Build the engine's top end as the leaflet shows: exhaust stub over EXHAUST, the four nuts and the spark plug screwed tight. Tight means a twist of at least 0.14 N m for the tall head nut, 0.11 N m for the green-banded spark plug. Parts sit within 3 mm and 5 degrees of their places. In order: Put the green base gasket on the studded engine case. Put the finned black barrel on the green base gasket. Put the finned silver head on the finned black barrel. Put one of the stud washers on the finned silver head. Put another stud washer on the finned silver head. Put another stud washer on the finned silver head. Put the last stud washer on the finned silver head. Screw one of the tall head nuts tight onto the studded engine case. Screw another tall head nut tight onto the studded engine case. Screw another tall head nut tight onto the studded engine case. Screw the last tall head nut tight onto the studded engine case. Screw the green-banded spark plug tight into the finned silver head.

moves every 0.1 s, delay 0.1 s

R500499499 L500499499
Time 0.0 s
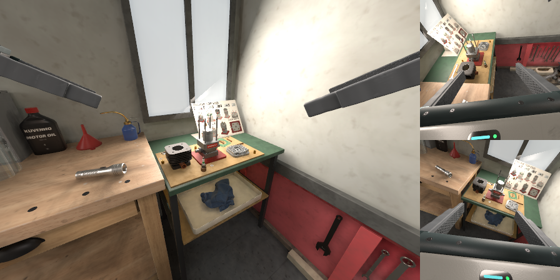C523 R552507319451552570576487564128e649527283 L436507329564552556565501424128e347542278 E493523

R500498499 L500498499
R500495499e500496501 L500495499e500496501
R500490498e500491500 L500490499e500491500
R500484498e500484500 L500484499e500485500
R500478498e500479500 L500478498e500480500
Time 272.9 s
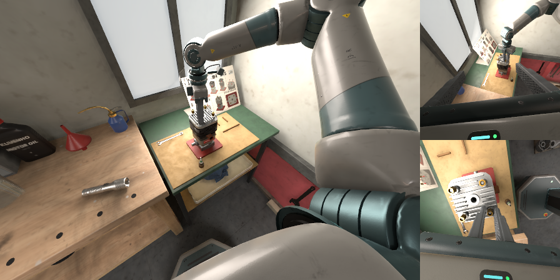C547 R488599375500600500531500405021e568509356 L409498310545552572584501446128e339533235 E476547

R501499499500435500500
R501500499500431500500e501515505
R501500499500429500500
R501500499500429500500
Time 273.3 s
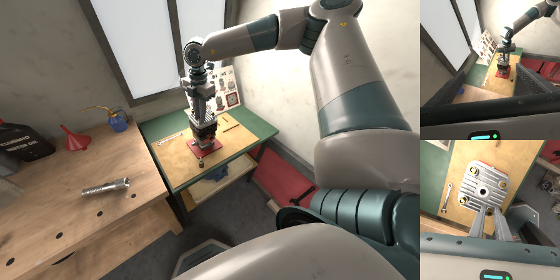C547 R488599375500600500587500451021e569514357 L409498310545552572584501446128e339533235 E476547

R500499499500428500500
R501499499500429500500e500513505
R501499500500429500500
R501499500500429500500
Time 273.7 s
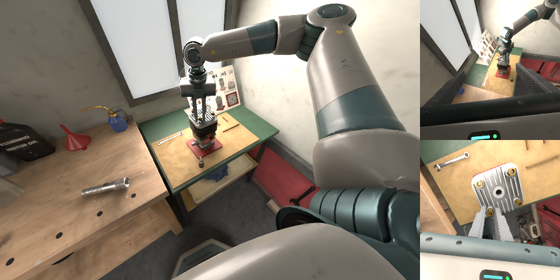C547 R487599375500600500596500529021e570518359 L409498310545552572584501446128e339533235 E476547

R501500499500428500500e501511503
R501499499500428501500
R501499499500428501500
R501499499500429500500
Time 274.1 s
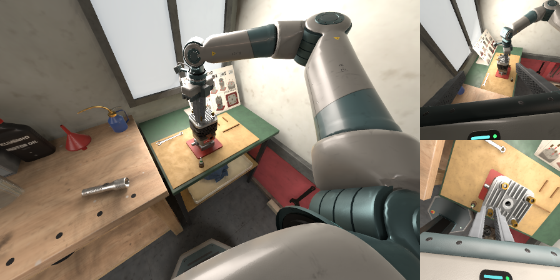C547 R488599375500600500545500589021e571522360 L409498310545552572584501446128e339533235 E476547

R501499499500429500500e499511503
R501500499500429500500
R501499500500428500500
R501500500500428500500e498510503
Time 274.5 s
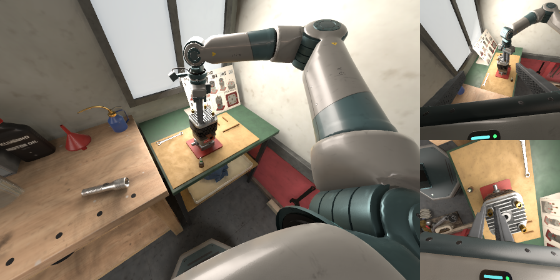C547 R487599375500600500467500594021e571525361 L409498310545552572584501446128e340532235 E476547

R501499499500429500500
R501499499500429500500
R501499499500429500500e499508502
R501500499500428500500
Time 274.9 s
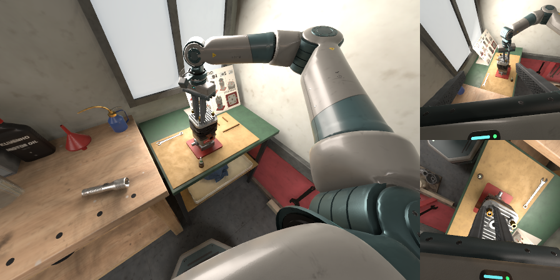C547 R488599375500600500409500541021e572528361 L409498310545552572584501446128e339533235 E476547

R501499499500428500500
R501499499500429500500
R501500499500429500500e498508502
R501499499500441500500
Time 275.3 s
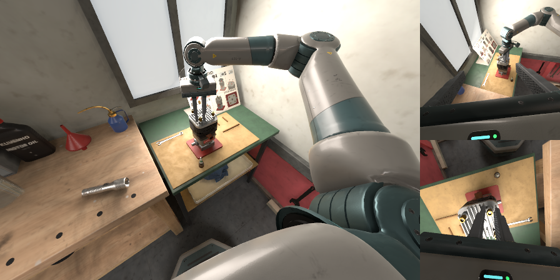C547 R488599375500600500407500463021e572531362 L409498310545552572584501446128e339533235 E476547

R501499499500462500500
hold
hold
R501499500500498500500
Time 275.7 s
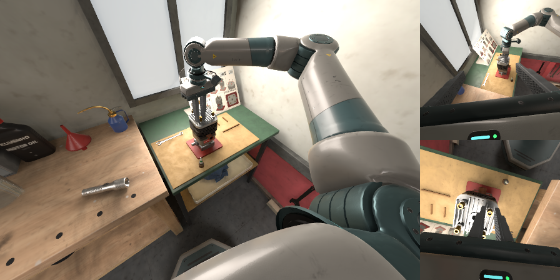C547 R488599375500600500424500435021e572532362 L409498310545552572584501446128e339533235 E476547

hold
hold
hold
R501500499500500500485
R501500499500504500500
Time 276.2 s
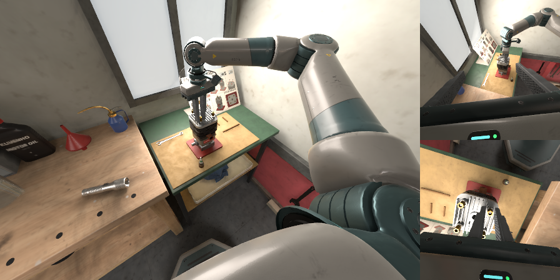C547 R488599375500600500425500434021e572532362 L409498310545552572584501446128e339533235 E476547

R501499499500523500500
R501499499500544500500
R501500499500561500500e498493499
R501500499500568500500
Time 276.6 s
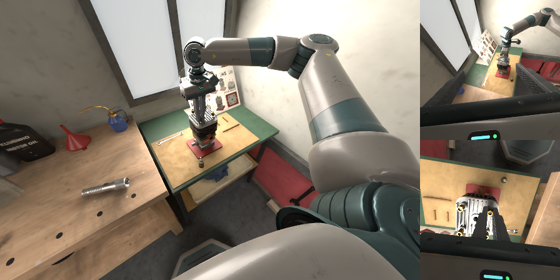C547 R488599375500600500413500451012e572532362 L409498310545552572584501446128e339533235 E476547

R501500499500571500500
R501500499500571500500
R501499499500571500500e497492499
R501499499500571500500
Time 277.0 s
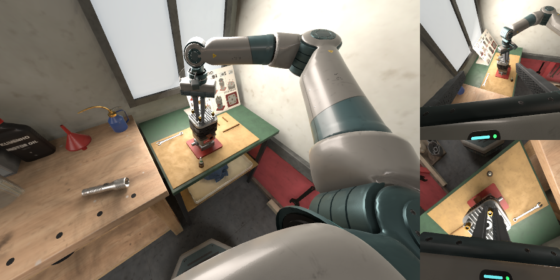C547 R488599375500600500407500536012e572528361 L409498310545552572584501446128e339533235 E476547

R500499499500572500500
R500499499500572500500e497490498
R500500499500572500500
R500500499500572500500
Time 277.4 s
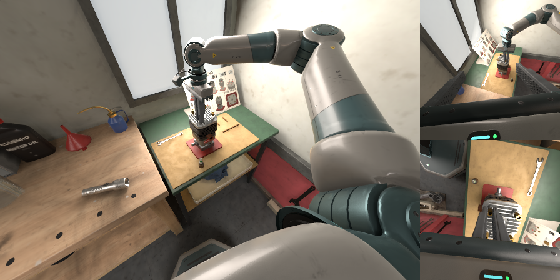C547 R487599375500600500461500592012e571525361 L409498310545552572584501446128e339533235 E476547

R500500499500572500500
R500499500500571500500e496490498
R500499500500571500500
R500500500500571500500
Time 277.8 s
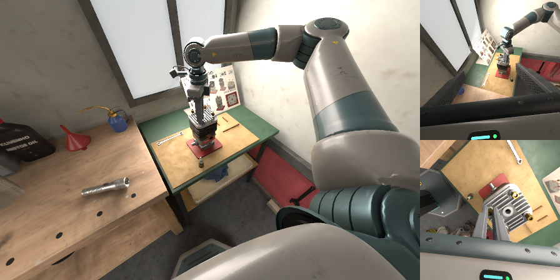C547 R487599375500600500540500592012e571522360 L409498310545552572584501446128e339533235 E476547

R500500499500572500500e495489498
R500500499500572500500
R500500499500572500500
R500500499500569500500e494488497
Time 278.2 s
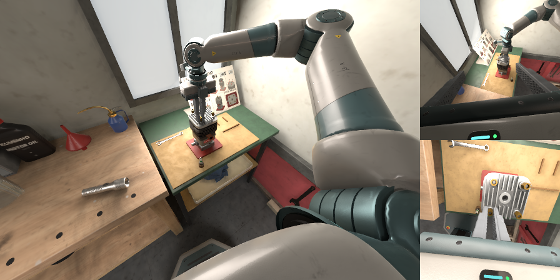C547 R487600375500600500594500534012e570518359 L409498310545552572584501446128e339533235 E476547

R500500499500558500500
R501500499500545500500
R501500499500530500500
R501500499500520500500
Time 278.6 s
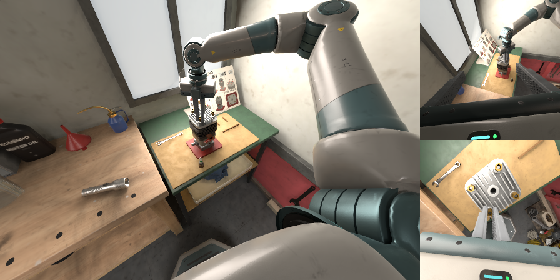C547 R487599375500600500596500472012e570515358 L409498310545552572584501446128e339533235 E476547

R501500499500514500500
R501499499500511500500
R501499499500510500500
R501499499500510500500
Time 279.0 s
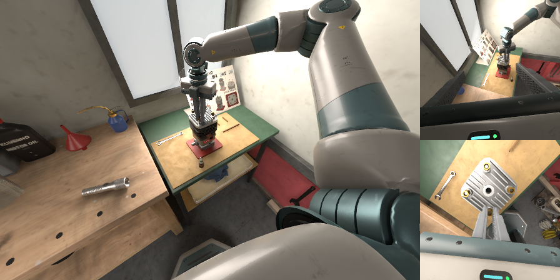C547 R488599375500600500590500457012e570514358 L409498310545552572584501446128e339533235 E476547

R501499499500510500500
R501499499500510500500
R501499499500510500500
R501499499500510500500
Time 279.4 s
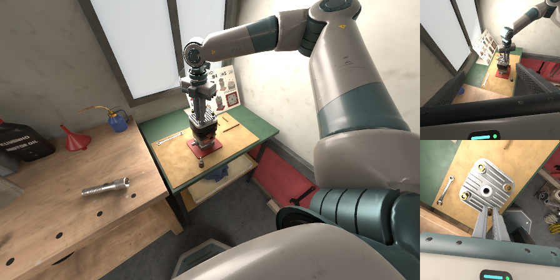C547 R488599375500600500585500447012e569514358 L409498310545552572584501446128e339533235 E476547

R501499499500510500500
R501499499500510500500
R501499499500510500500
R501499500500511500500
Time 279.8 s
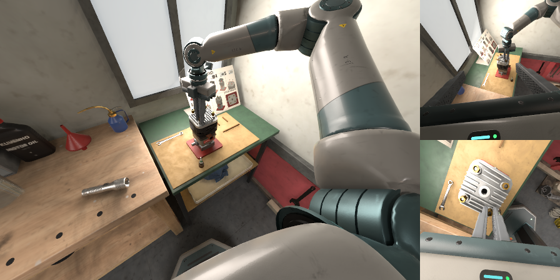C547 R488599375500600500579500438012e569513357 L409498310545552572584501446128e339533235 E476547

R501499500500511500500
R501499500500511500500
R501499499500511500500
R501499499500510500500
